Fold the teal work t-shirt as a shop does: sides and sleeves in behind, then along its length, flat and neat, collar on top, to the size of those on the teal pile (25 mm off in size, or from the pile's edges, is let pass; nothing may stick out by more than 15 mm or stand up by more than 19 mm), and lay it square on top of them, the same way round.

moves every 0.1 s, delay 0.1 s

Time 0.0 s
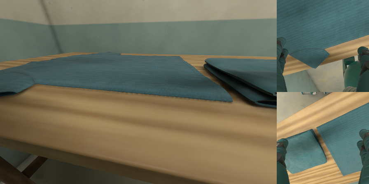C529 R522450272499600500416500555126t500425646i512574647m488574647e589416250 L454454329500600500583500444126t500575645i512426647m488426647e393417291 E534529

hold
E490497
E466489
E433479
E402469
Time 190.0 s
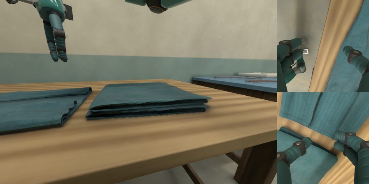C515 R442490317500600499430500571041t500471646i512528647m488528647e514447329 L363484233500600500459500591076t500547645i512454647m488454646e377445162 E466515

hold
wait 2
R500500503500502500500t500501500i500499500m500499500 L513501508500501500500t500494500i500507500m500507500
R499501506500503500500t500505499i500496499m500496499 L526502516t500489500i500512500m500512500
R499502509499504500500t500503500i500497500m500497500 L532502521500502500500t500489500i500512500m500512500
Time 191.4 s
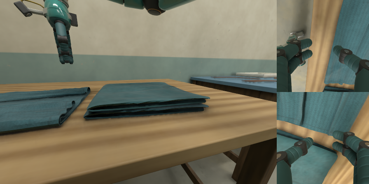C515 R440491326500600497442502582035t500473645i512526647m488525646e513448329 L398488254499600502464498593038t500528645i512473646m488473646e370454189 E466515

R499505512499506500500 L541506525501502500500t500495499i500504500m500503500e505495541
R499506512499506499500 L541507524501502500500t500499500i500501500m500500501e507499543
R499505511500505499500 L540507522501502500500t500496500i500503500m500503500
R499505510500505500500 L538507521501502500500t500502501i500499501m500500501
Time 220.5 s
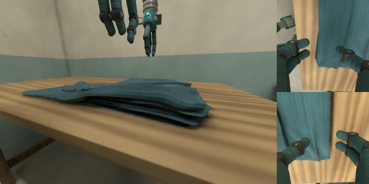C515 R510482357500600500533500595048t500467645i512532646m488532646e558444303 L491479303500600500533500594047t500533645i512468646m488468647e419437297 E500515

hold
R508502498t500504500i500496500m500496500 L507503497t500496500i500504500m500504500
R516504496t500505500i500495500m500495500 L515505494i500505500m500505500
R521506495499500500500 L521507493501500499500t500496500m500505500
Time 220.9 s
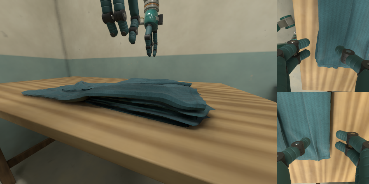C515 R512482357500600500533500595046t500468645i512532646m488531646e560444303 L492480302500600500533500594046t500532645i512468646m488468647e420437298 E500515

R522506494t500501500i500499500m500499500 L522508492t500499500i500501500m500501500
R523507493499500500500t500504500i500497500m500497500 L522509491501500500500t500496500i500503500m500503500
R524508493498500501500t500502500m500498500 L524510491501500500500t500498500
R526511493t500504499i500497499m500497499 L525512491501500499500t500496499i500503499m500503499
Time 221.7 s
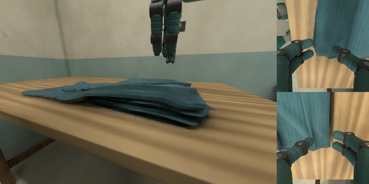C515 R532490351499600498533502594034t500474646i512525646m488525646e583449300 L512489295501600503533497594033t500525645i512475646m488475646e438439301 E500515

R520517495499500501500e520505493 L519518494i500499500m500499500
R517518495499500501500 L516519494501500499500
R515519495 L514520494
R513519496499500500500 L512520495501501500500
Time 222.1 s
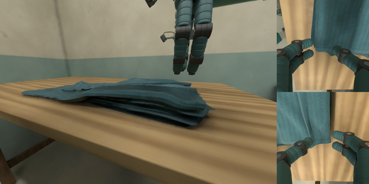C515 R542498348498600496533505594035t500473645i512525646m488525646e592452297 L522497292502600505533495594034t500526645i512475647m488475647e447442302 E500515

R511519497t500501500 L510519496
R508519498499501500500 L508519497501500499500
R506519498 L506518498e505507501
R504517499499500500500 L503517498e503506501
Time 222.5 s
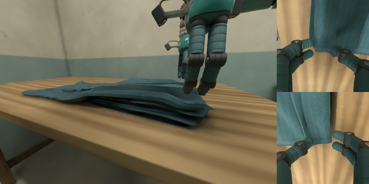C515 R546507347498600495534506594034t500474645i512525646m488525646e597456295 L526506290502600506533494594034t500526645i512475646m488475647e452446303 E500515

R504516499 L502516499e503507501
R502514499 L501515500501500500500
R501512499 L501511500
R500507500 L501506499
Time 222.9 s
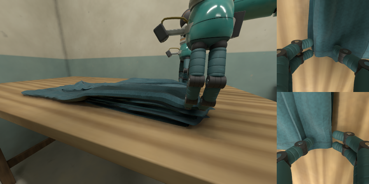C515 R547513347498600494533507594034t500474645i512525646m488525646e598459295 L527513290503600506533493594034t500526645i512475646m488475647e453449303 E500515

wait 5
Rt500499500
hold
Rt500499501
Rt500504500i500496500m500496500 L500500501t500495500i500505500m500505500
R500500499
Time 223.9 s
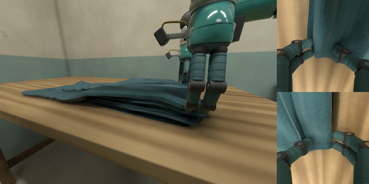C515 R547514347498600494533507594035t500473646i512525646m488525646e598460295 L527514290503600507533493594034t500526645i512475646m488475647e454450303 E500515

R500500498t500505500i500496500m500496500 L500500502t500495500i500505500m500505500
R500500498t500505500i500496500m500496500 L501500502t500495500i500505500m500505500
R499500498t500505500i500496500m500496500 L501500502t500495500i500505500m500505500
Rt500505500i500496500m500496500 L501501502t500495500i500505500m500505500
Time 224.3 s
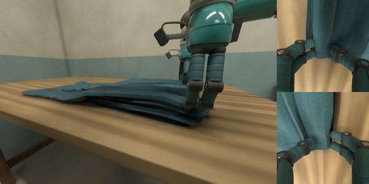C515 R547514346498600494533506594024t500479645i512520646m488520646e599460295 L527513291503600506533493594022t500520645i512481647m488481647e454450303 E500515

R500500498t500505500i500496500m500496500 Lt500495500i500505500m500505500
R500500498t500505500i500496500m500496500 L501500502t500495500i500505500m500505500
R499500498t500505500i500496500m500495500 Lt500495500i500505500m500505500
R499500498t500505500i500496500m500495500 L500500502t500495500i500505500m500505500
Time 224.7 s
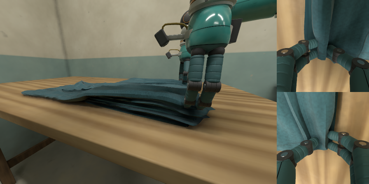C515 R547514345498600494533506594014t500485646i512516646m488516646e599460294 L528514292503600506533493594010t500514645i512487647m488486647e454450303 E500515

R499500498t500505500i500496500m500495500 L500500502t500495500i500505500m500505500
R499500498t500505500i500495500m500495500 L501500503t500495500i500505500m500506500
Rt500505500i500495500m500495500 Lt500494500i500506500m500506500
R500501499t500506500i500495500m500495500 Lt500494499i500506499m500507499
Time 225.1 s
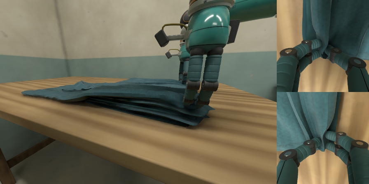C515 R546514344498600494533506594005t500490646i512512647m488511647e600460294 L528513292503600506533493594002t500510646i512490647m488491647e454450303 E500515

Rt500507499i500495500m500494499 Lt500498499i500507499m500508499
Rt500502499i500494500m500493499 Li500508499m500509499
Ri500493499m500492499 Li500508498
Ri500491498m500497498 Lt500490496i500506496m500507496
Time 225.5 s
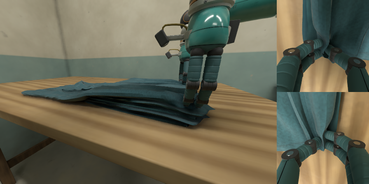C515 R546514344498600494533506594003t500489647i512510648m488509648e600460294 L528514292503600506533493594001t500512647i512493648m488494649e454450303 E500515

R500500500t500504498i500491498 Lt500484494i500509495m500510495
Rt500508497i500495498m500494498 Lt500480492i500512494m500512493
Rt500513495i500493496m500489497
Rt500517492i500489494m500486495
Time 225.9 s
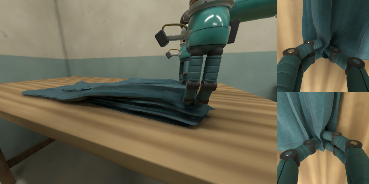C515 R547514344498600494533507594003t500488647i512507648m488509648e600460294 L528514292503600506533493594000t500510647i512493648m488494648e454450303 E500515

Rt500518492i500488494m500486494 Lt500483492
R500497501 L500497500
R499493501501500500500 L499493500499500500500
R498489501 L498490501498500501500
R498486502501499500500 L497488501
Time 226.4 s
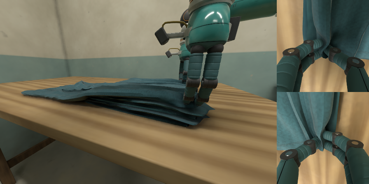C515 R546513344498600494533506594002t500489647i512507647m488508648e599459294 L528512292503600506533494594000t500509647i512493648m488494648e453449303 E500515

R497486502502499500500 L497487500499500501500
R496487502 L496488500498500501500
R496488502501500499500 L496489501
R496489503501500499500 L496490501499500500500
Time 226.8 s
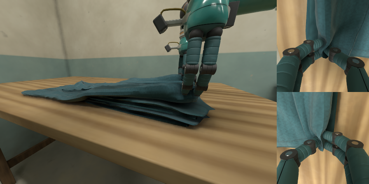C515 R545507345498600496533504594002t500489647i512507647m488508648e599457294 L526507293501600503533496594000t500509647i512493648m488494648e452447303 E500515

R497492502 L496492501499500500500
R497494501501500500500 L497494501
R498496501 L498496501
hold
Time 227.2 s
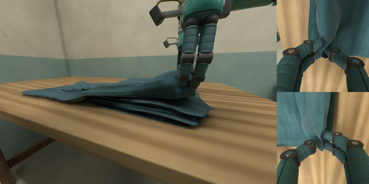C515 R544503346499600498533503594002t500489647i512507647m488508648e597455295 L525503293501600502533498594000t500509647i512493648m488494648e451446303 E500515

L500500500
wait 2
R498496501501500499500 L498496500
R495491501 L496491501
R493488502501500498500 L494488502500500499500
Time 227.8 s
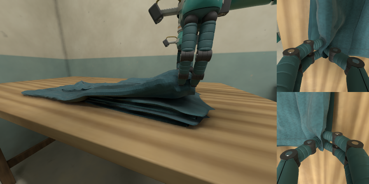C515 R543502346500600499533502595002t500489647i512507647m488508648e596455295 L524502293501600502533498594000t500509647i512493648m488494648e450445303 E500515

R493487503501500498500 L493486502500500498500
R492485503502500497500 L492485502500501498500
R490483503502500497500 L491484503501500498500
R489482504501500497500 L490483504501500497500
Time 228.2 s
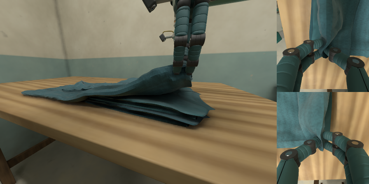C515 R540496347503600501532499595002t500489647i512507647m488508648e592452297 L521496294503600502533497594000t500509647i512493648m488494648e446442302 E500515

R488483505501500497500 L488482504500500497500
R487483505501500496500e480487505 L486482505500500497500
R486483505501500496500e479482503 L486482505500500497500
R484482506501500496500e476479502 L486483505499500497500
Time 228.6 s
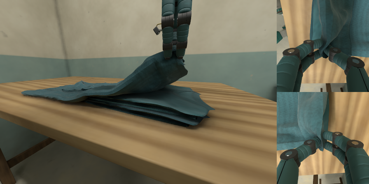C515 R536490349507600502532496595002t500489647i512507647m488508648e585447299 L517490296507600503533495594000t500509647i512493648m488494648e438440301 E500515

R484483506501500496500e475480501 L485484505499500497500
R485485506501500496500e475481500 L485485505500500497500
R485487506500500496500e473486501 L485486505500500496500
R486487505500500497500e475487500 L486488505499500497500
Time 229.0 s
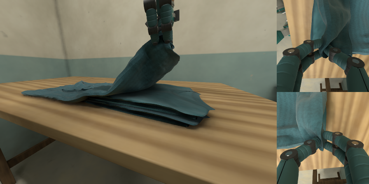C515 R528482352514599503532493594002t500489647i512507647m488508648e574438300 L510481298513599503533493594000t500509647i512493648m488494648e429438300 E500515

R487489505500500497500e476489499 L487490505499500497500
R489491505500500497500e477492499 L489491505
R490493504500500498500 L490492504500500498500
R494496502 L494495502
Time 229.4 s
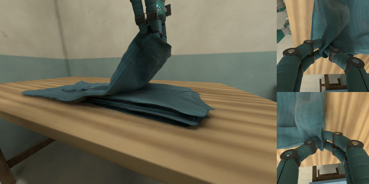C515 R523477354518598503532491594002t500489647i512507648m488508648e563434300 L505477300517598502532492594000t500509647i512493648m488494648e422438298 E500515

hold
L501500500
hold
hold
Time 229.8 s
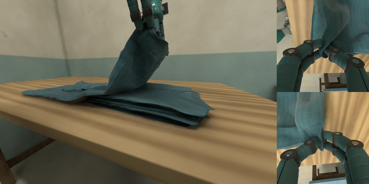C515 R521476355519598503532491594002t500489647i512507648m488508648e560433300 L502475301518598502532492594000t500509647i512493648m488494648e420438298 E500515

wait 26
R501499500
L501500500 B500501500
R502500499 L502500499 B501502500
R502500499 L502500499 B501503499
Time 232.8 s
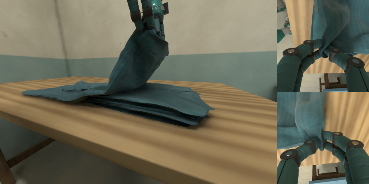C515 R521475355519598503532491594002t500489647i512507648m488508648e560433299 L503475301518598502532492594000t500509647i512493648m488494648e420438298 E500515

R503500499 L503500499 B501504499
R503500498 L504500498 B502504499
R504500498 L505500498 B502505499
R505501499 L505500498 B502506499
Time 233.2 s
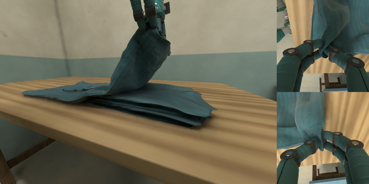C515 R523475354519598503532491594002t500489647i512507648m488508648e562433299 L504475300518598502532492594000t500509647i512493648m488494648e422438298 E500515

R505500498 L505500497 B502506499
R505499497500499500500 L506500497500499499500 B503507499
R506500497 L507500497 B503508499
R507500498 L507500497 B503509498
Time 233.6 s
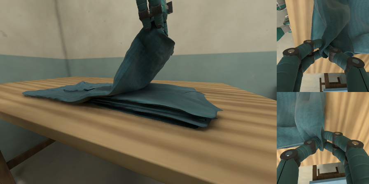C515 R525475353519598503531491595002t500489647i512507648m488508648e565433299 L507475299519598502531492595000t500509647i512493648m488494648e424437299 E500515

R507500497 L508500497 B504509498
R508500496 L509500496 B504510498
R509500496 L509500497 B504510499
R509500496 L509500496500499500500 B504511498
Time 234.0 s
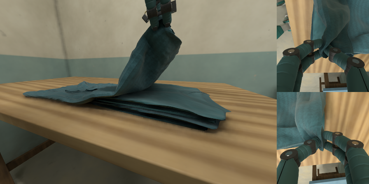C515 R528475352519598503531491595002t500489647i512507648m488508648e569433299 L510475298519598502531492595000t500509647i512493648m488494648e427437299 E500515

R509500496500499500500 L510500496 B504512498
R510500496 L511500496 B505512498
R510500496 L511500495 B505513498
R511500496 L512500495 B505513497
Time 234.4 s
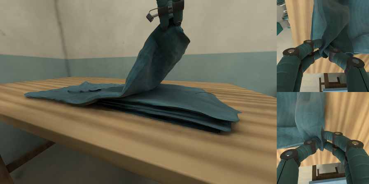C515 R532475350519598503530491595002t500489647i512507648m488508648e574432297 L515475296519598502530492595000t500509647i512493648m488494648e432436300 E500515

R511500495499499500500 L512500495500499500500 B505514497
R511500495 L512499495 B505514498
R512500496 L513500495 B506514498
R512500495 L513500495 B506514497
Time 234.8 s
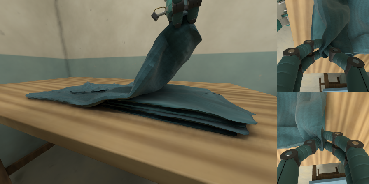C515 R537476348519598503529492595002t500489647i512507648m488508648e580432296 L520475294519598502529492595000t500509647i512493648m488494648e437435300 E500515

R513500495 L513500495 B506515497
R512500495500499500500 L513500494500499500500 B506516497
R512500495 L513500494 B506516497
R513500495 L514500495 B506516497
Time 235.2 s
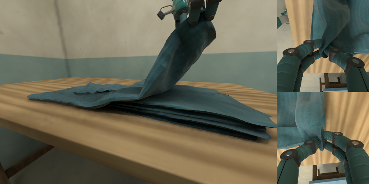C515 R543475346519598503528492596002t500489647i512507648m488508648e585432294 L526475291519598502529492595000t500509647i512493648m488494648e443434299 E500515

R514500495 L515500495 B506516497
R513500495 L514500495501499500500 B506516497
R512500495500499499500 L514500495 B506516498
R513499494 L515500494e514494496 B506516498
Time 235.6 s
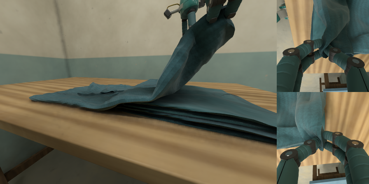C515 R548476344519598503528492596002t500489647i512507648m488508648e591433291 L532475289518598503528492596000t500509647i512493648m488494648e449433299 E500515

R513500494500499500500 L514500494 B506516497
R514500495 L514500494500499500500 B506516497
R514500495 L514500495 B506516497
R513500495 L514500495 B506516497
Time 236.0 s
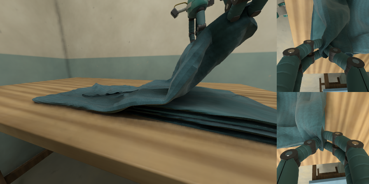C515 R554476341519598504526491596002t500489647i512507648m488508648e596433289 L538476286518598503527492596000t500509647i512493648m488494648e455432297 E500515

R513500495500499500500 L514500495 B506516497
R513500495 L514500495500499499500 B506516497
R512500496 L514500495 B506515497
R512500496 L513500495 B506515497
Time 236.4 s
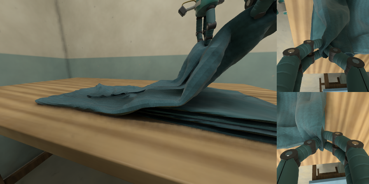C515 R560476339519598504526491596002t500489647i512507648m488508648e601434285 L544476284519598503526492596000t500509647i512493648m488494648e461431295 E500515

R513500495 L514500495 B506515497
R512500495500499500500 L513500496500499500500 B506514498
R511500496 L512500496 B505514498
R511500497e507497492 L512500496 B505514498
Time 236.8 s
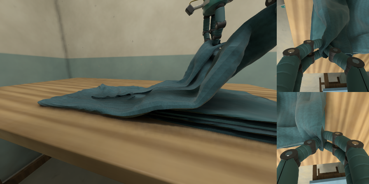C515 R565476337519598504525491596002t500489647i512507648m488508648e606434283 L550476282519598503525492596000t500509647i512493648m488494648e467431293 E500515

R511499496 L512499495 B505513497
R510499496 L511500496 B505512497
R511500496500499500500 L511500496 B505512498
R510500496 L511500496500499500500 B504512498
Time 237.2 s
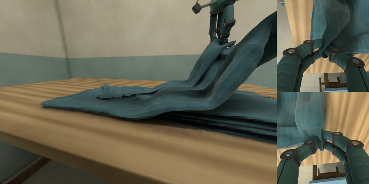C515 R570476336519598504525491596002t500489647i512507648m488508648e608433279 L555475280519598503525492596000t500509647i512493648m488494648e472430291 E500515

R509500497 L510500497 B504512498
R508500497 L509500497 B504511498
R508500497 L509500497 B504510498
R508500497 L509500497 B504509498
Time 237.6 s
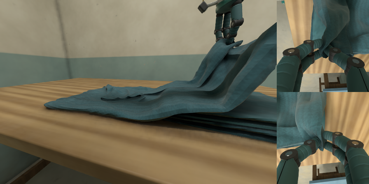C515 R574476334519598505524491597002t500489647i512507648m488508648e612434277 L560476279519598503524492597000t500509647i512493648m488494648e477430289 E500515

R508500498 L508500497501499500500 B503508499
R507500498500499500500 L507500498 B503508499
R506500498 L506500498 B503507499
R505500498 L506500498 B502507499
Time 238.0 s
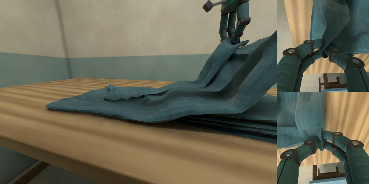C515 R577476333519598505523491597002t500489647i512507648m488508648e614435275 L563476278518598504523492597000t500509647i512493648m488494648e480430287 E500515

R505500498 L505500498 B502506499
R504499498 L504500498 B502505499
R504500499 L504500499 B502504499
R503501500 L504500500 B501504499
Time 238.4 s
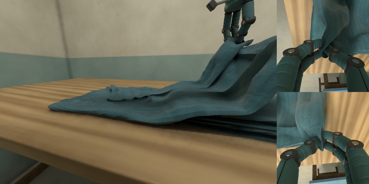C515 R579476332519598505523491597002t500489647i512507648m488508648e615435274 L566476277518598504523492597000t500509647i512493648m488494648e482430286 E500515

R502500499 L503499499
R501499499 B501502500
L501500499
hold
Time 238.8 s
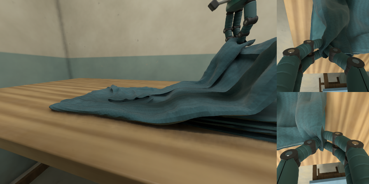C515 R580476332519598505523491597002t500489647i512507648m488508648e616435273 L567475277518598504523492597000t500509647i512493648m488494648e483430285 E500515

hold
hold
hold
hold
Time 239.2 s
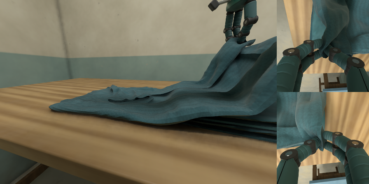C515 R581476332519598505523491597002t500489647i512507648m488508648e616435273 L567476277518598504523492597000t500509647i512493648m488494648e483430285 E500515

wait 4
B501502500
B502506500
B503511500
B504515500
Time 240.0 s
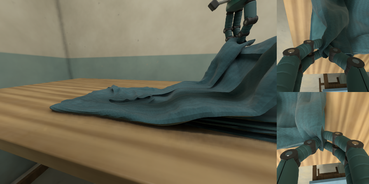C515 R581476332519598505523491597002t500489647i512507648m488508648e615435273 L567476277518598504523492597000t500509647i512493648m488494648e483430285 E500515

B504518500
B505521500
B507524499
B508527499
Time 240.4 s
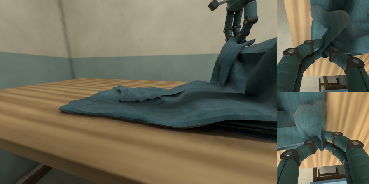C515 R581476332519598505523491597002t500489647i512507648m488508648e617435273 L567476277518598504523492597000t500509647i512493648m488494648e485430284 E500515

B508530500
B508532500
B509534500
B510536500
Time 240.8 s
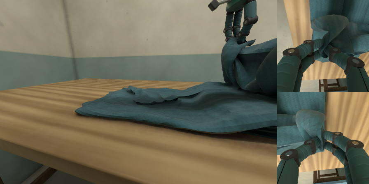C515 R581476332519598505523491597002t500489647i512507648m488508648e618435273 L567476277518598504523492597000t500509647i512493648m488494648e485430284 E500515

B510537500
B510538499
B510538499
B510538499
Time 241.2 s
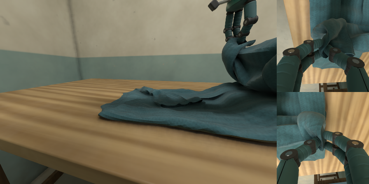C515 R581476332519598505523491597002t500489647i512507648m488508648e618435272 L567476277518598504523492597000t500509647i512493648m488494648e485430284 E500515

B510537500
B510536500
B510536500
B509534500
